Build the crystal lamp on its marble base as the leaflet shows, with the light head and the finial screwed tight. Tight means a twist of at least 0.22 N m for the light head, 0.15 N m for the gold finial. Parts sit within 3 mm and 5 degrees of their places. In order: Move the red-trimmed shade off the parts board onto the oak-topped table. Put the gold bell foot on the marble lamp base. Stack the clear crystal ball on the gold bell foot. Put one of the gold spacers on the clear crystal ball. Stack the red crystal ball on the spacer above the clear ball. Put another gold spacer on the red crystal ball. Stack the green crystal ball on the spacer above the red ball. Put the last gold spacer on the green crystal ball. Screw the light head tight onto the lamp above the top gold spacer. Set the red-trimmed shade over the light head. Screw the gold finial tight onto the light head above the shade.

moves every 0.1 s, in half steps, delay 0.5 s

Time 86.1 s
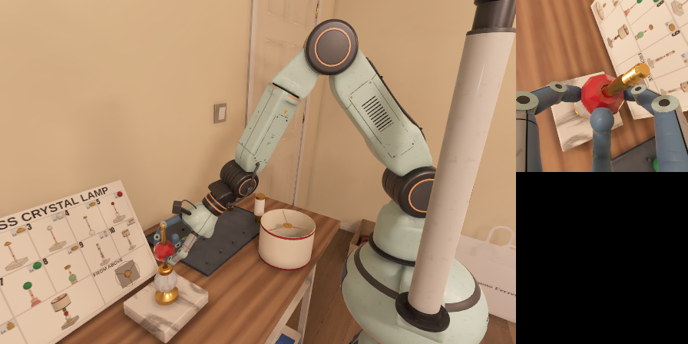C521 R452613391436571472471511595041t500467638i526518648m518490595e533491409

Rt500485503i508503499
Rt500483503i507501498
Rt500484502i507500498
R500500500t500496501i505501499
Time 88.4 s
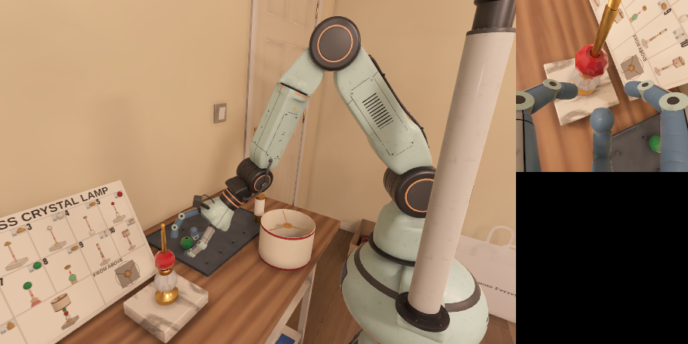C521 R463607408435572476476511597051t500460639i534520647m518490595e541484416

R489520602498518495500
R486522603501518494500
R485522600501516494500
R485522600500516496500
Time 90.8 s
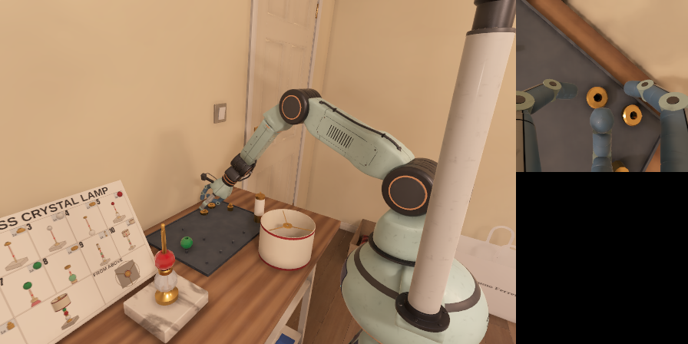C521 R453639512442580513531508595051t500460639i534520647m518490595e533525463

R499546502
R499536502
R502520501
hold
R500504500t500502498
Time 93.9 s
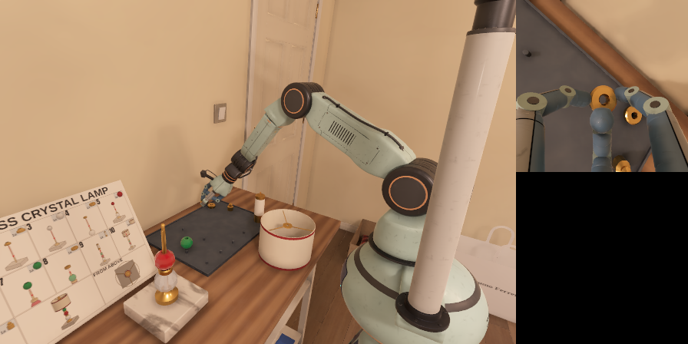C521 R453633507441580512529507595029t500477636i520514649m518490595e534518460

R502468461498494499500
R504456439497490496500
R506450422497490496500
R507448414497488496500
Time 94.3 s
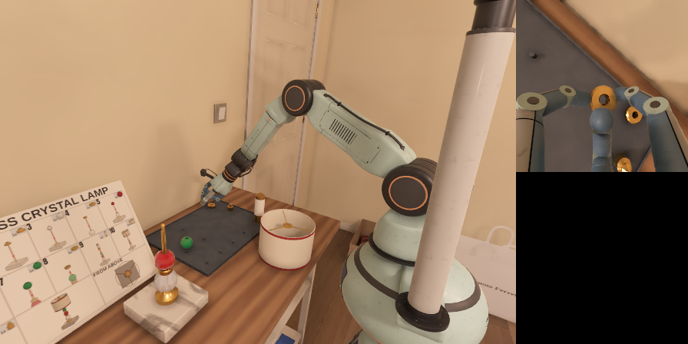C521 R454632506441580511529507595029t500477636i520514649m518490595e534518460

R509450411496486496500
R510452409496486496500
R510456409497484496500
R508456408496484498500
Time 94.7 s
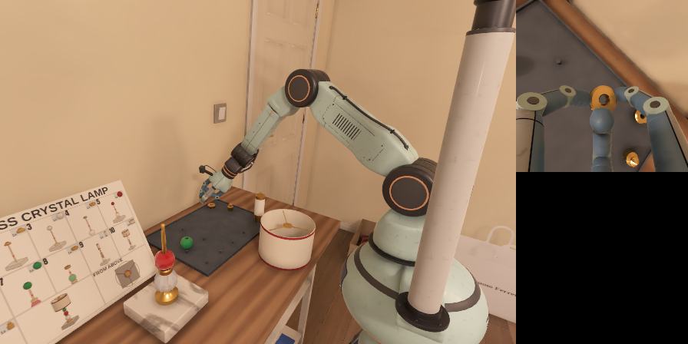C521 R455622492442581507523508597029t500477636i520514649m518490595e536508453

R508456408496484498500
R510456409499482497500
R511456407499482497500
R508456408498482499500
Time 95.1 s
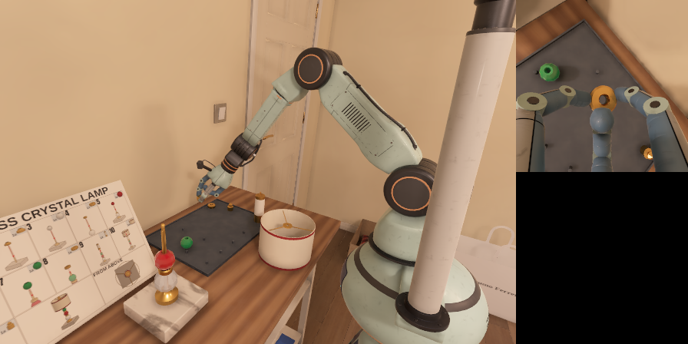C521 R456613475444583500513509599029t500477636i520514649m518490595e540495442

R507456410497482501500
R508456408499482502500
R508456408501480503500
R506458409501480503500
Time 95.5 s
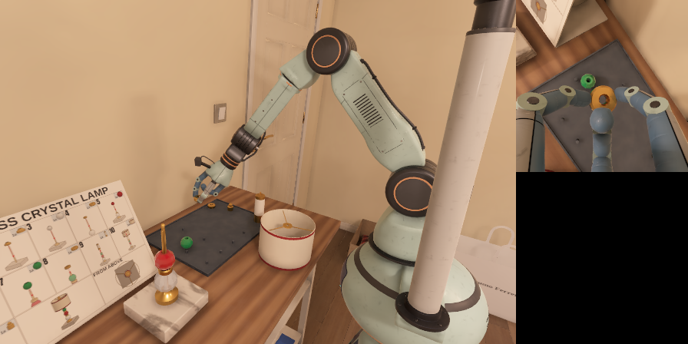C521 R459602452445583492500510600029t500477636i520514649m518490595e545486432

R503458410499480502500
R501462409499478502500
R496464406500478504500
R488470409500478504500
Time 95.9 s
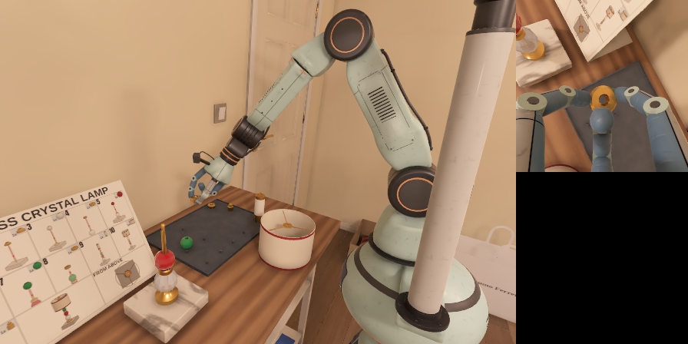C521 R460593434445582485488509599029t500477636i520514649m518490595e552479422

R484480416500480504500
R482490437499484502500
R482498460499490502500
R488504476499494502500
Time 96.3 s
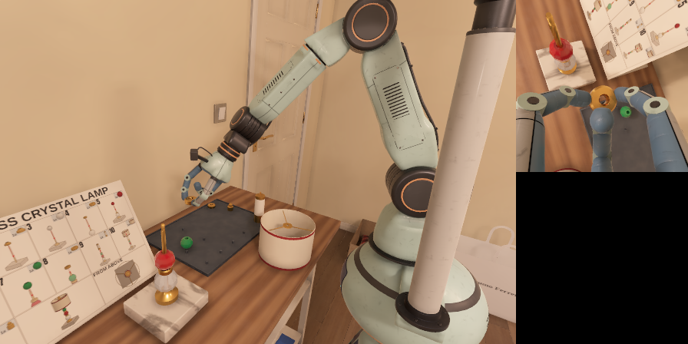C521 R461585414446581478472508596029t500477636i520514649m518490595e557474415

R490504484498496499500
R495502493498498499500
R498500499
hold
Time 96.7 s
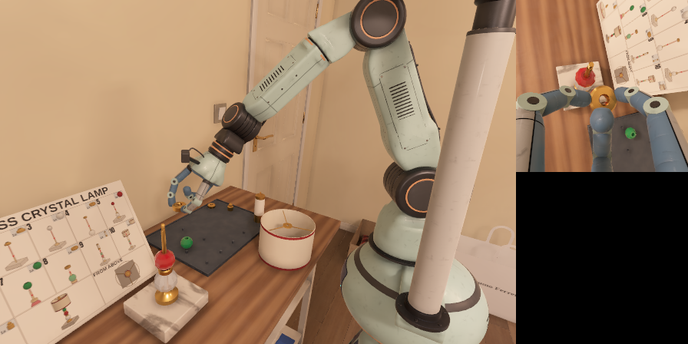C521 R457582399448580472461507592029t500477636i520514649m518490595e556475411

hold
hold
hold
R490500484501500503500
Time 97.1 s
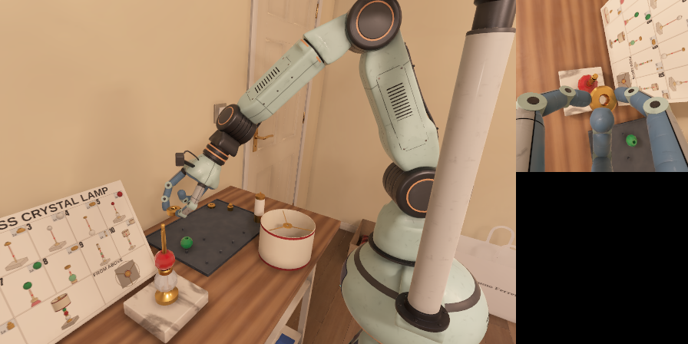C521 R456583397448580470460508591029t500477636i520514649m518490595e555475411

R479500470503500504500
R478508464504500504500
R481514470504500504500
R488516483
R496516496
R500516500
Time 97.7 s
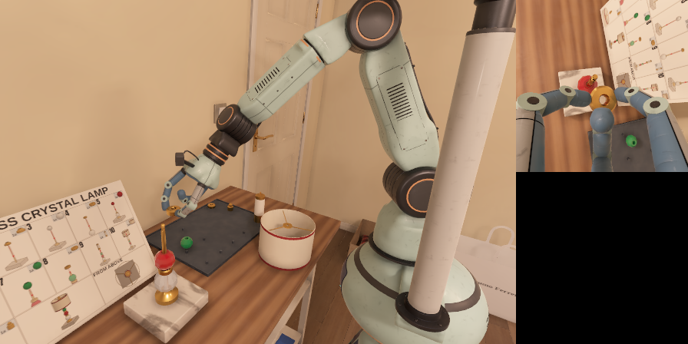C521 R454583394447580471460507591029t500477636i520514649m518490595e553476409

R500514500
hold
hold
hold
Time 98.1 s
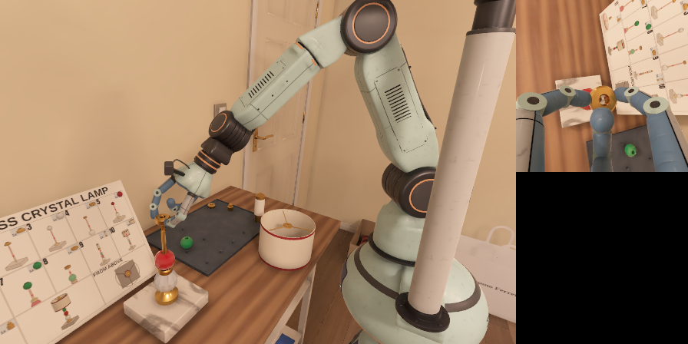C521 R451586390446579473460504591029t500477636i520514649m518490595e550478408

hold
R500516500
R500534500
R500552500
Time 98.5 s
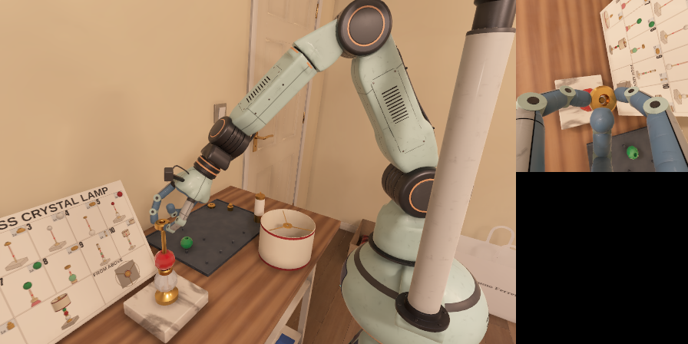C521 R451588390446579472460504591029t500477636i520514649m518490595e549478408

R500560500
R501554503
R501542503
R502530501
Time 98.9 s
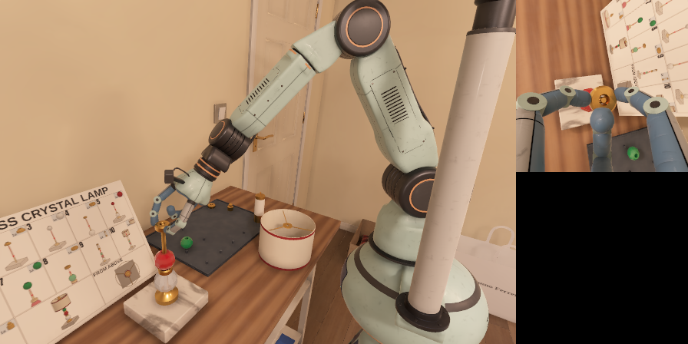C521 R451593390446579472460504591029t500477637i519513649m518490595e547480408

R502520501
R502510501
hold
hold
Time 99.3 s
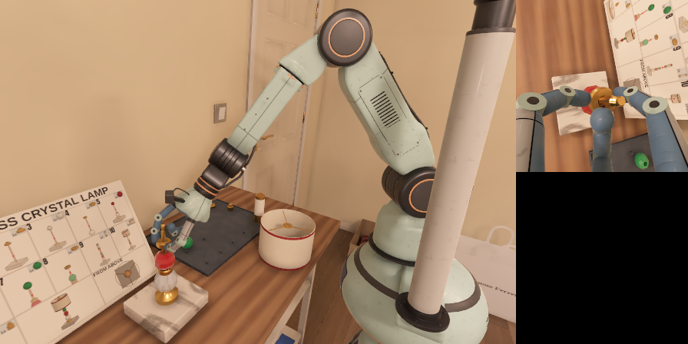C521 R451604390446579472460504591029t500477637i520513649m518490595e540485408

Rt500490501i508505500
Rt500485504i506503499
Rt500485504i506502499
Rt500489502i506502498
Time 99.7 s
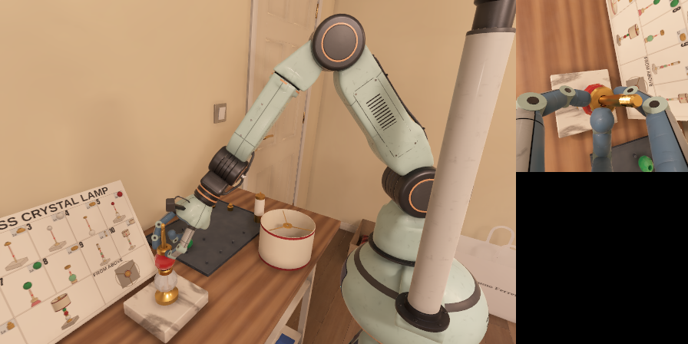C521 R451606390446579472460504591029t500477637i520513649m518490595e538486408

R498500499t500497500i506503498
Rt500501500i506504499
Ri506503499
Rt500502500
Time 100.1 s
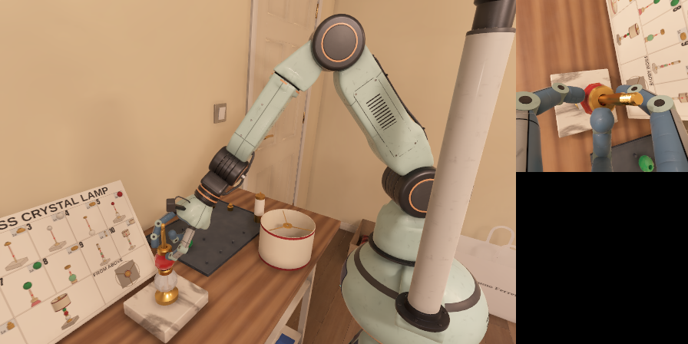C521 R451606390446579473460504591043t500462640i526515648m518490595e538486408

hold
Rt500501499
hold
hold
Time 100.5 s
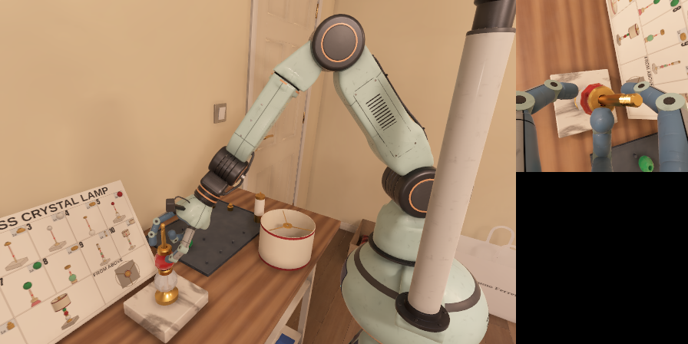C521 R451606390446579472460504591048t500461640i532519647m518490595e538486408

R512490517
R527480536
R537466552499504502500
R539458564497508501500
R529476575496516500500
R515504586496526500500
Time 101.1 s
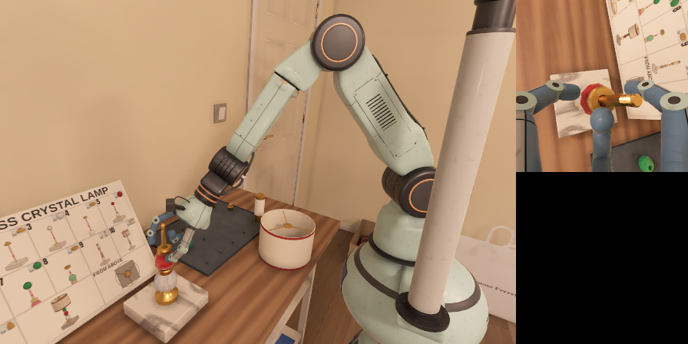C521 R452605391446579473460504591049t500463639i534519646m518490595e539485409

R498530589494530499500
R486548587494528499500
R479556581494528499500
R477558582496528500500
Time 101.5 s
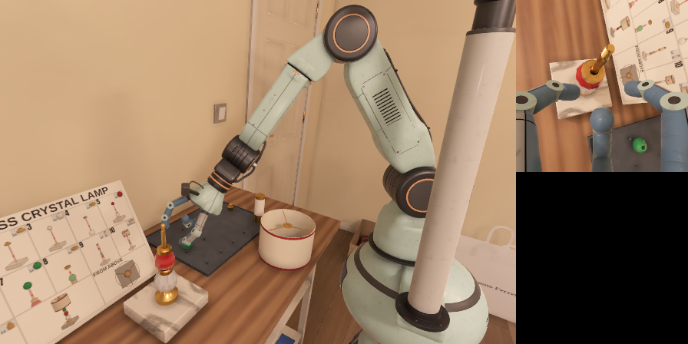C521 R459598405443578475466506594049t500463639i534519646m518490595e548480414

R476558580496528503500
R476558580496528503500
R477560578498528504500
R477564576501526503500
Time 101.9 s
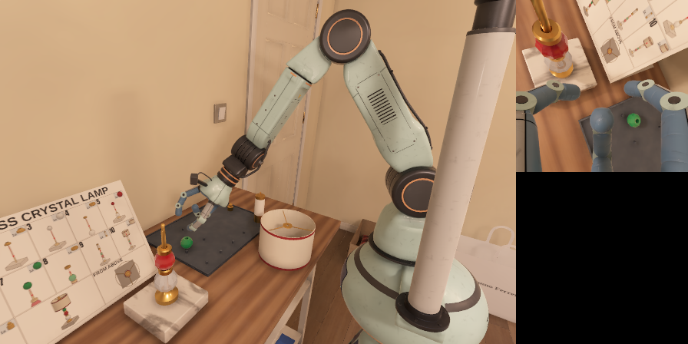C521 R457607424439577483486511598049t500463639i534519646m518490595e542485422

R481570564500522500500
R486572554500518500500
R493558532500512500500
R497540514501508498500
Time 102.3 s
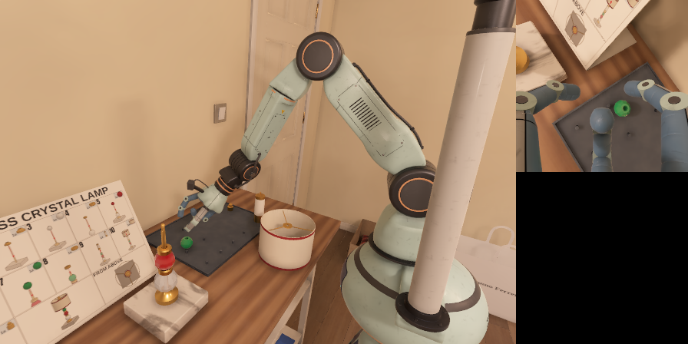C521 R452620442436576493506514599049t500463639i534519646m518490595e533496431

R498526504
R499520502500502500500
hold
R500502500
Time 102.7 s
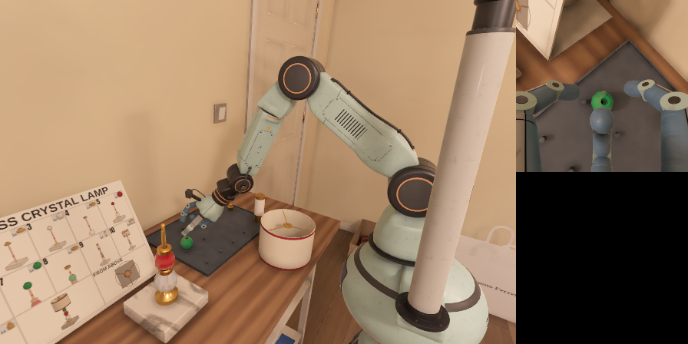C521 R449634453435576501519515597049t500463639i534519646m518490595e526508437

hold
hold
R501522498
R504542497
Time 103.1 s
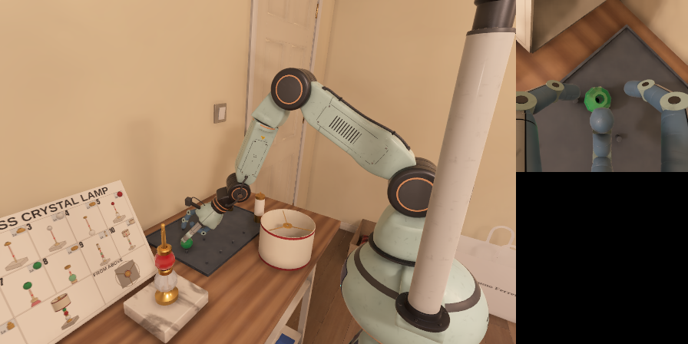C521 R449639454436577503521515597049t500463639i534519646m518490595e524511438

R503546499
R503536499
R503520499
R500506500t500501499
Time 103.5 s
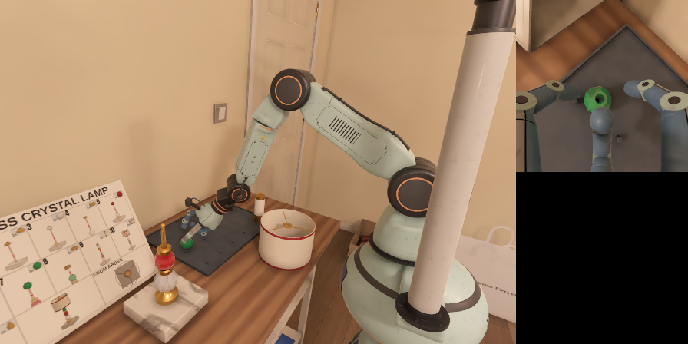C521 R449642454436577503521515597049t500463639i534519646m518490595e523513438

Rt500502498
hold
Rt500493501i492496500
Rt500504500i494497502
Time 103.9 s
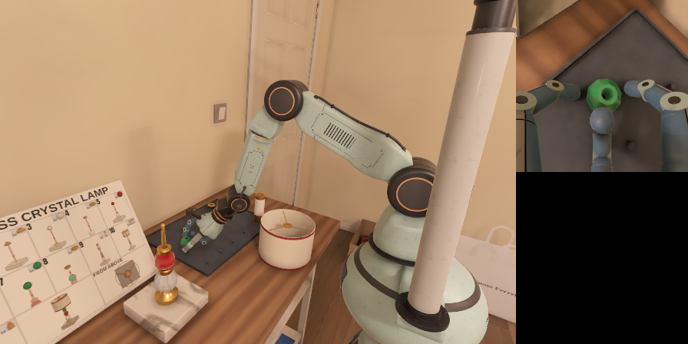C521 R449647454435576502521515597049t500463639i534519646m518490595e520518439

Rt500513498i494497502
Ri493496500
Ri491495499
Rt500507498i490494498
Ri491494498
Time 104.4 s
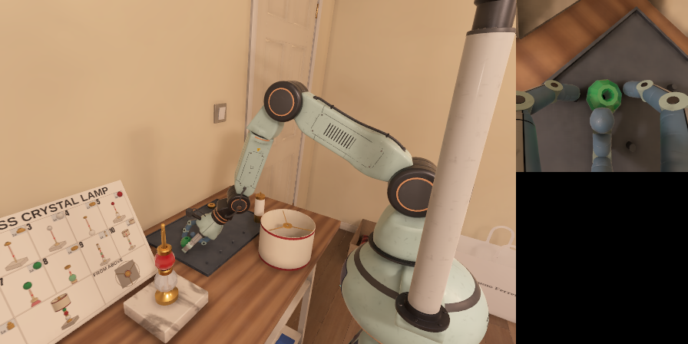C521 R449648454435576502521515597046t500462638i529517648m518490595e520519439

Ri491493498
Ri492493498
hold
hold
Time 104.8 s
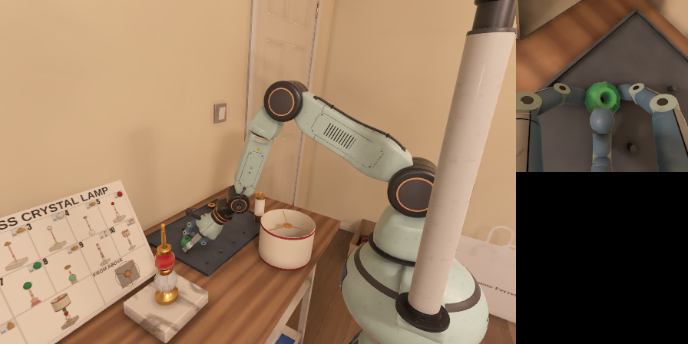C521 R449648453435576502521515596035t500472637i524515648m518490595e520519439

R504486500i493494497
R504466500
R502442496500498500500
R502432492499496502500
R502436487498494504500
R504452484496494503500
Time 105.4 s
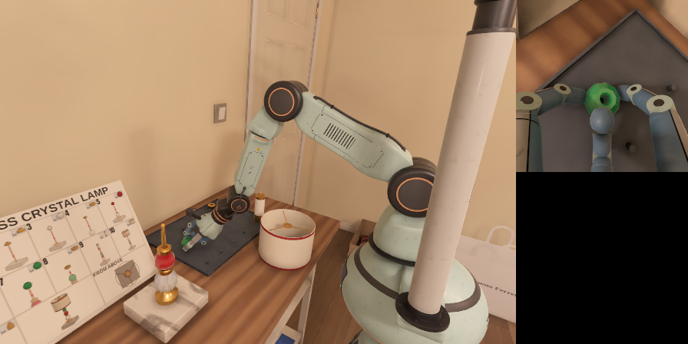C521 R449647454436576503521515597035t500472637i523514649m518490595e521518439

R503474490
hold
hold
hold
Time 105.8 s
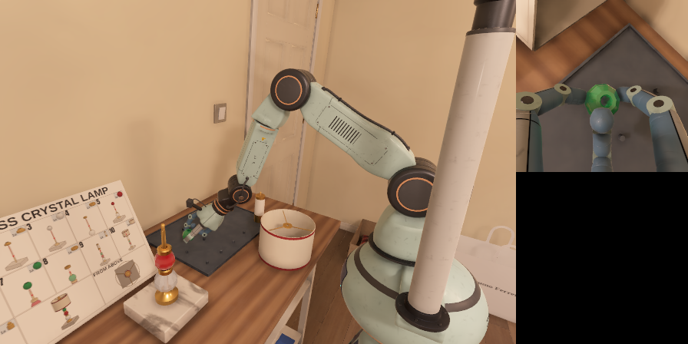C521 R450635452435576501519515597034t500472637i521515648m518490595e526507437

hold
R503480486500496500500
R507458472497492501500
R513438457496488500500
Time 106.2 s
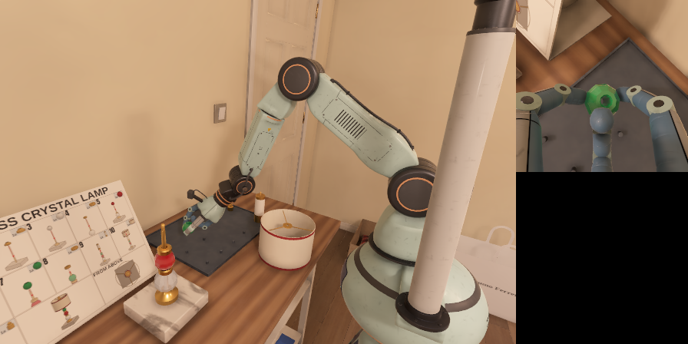C521 R450630451434575499517517597034t500472637i521515648m518490595e528505436

R519430445494486499500
R522426439494484499500
R523426436496480498500
R525428437497480496500
R526428435499480497500
